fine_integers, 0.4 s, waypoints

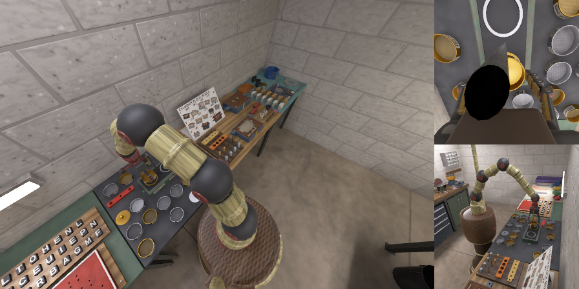R 623 99 120, -1 0 -100, -100 0 1, 79. Base. Camera 28 135 961, 39 -48 -79, -77 -64 1
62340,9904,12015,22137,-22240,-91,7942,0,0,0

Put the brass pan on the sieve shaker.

62231,9796,11893,22136,-22236,-71,6897,-3,-1,-2
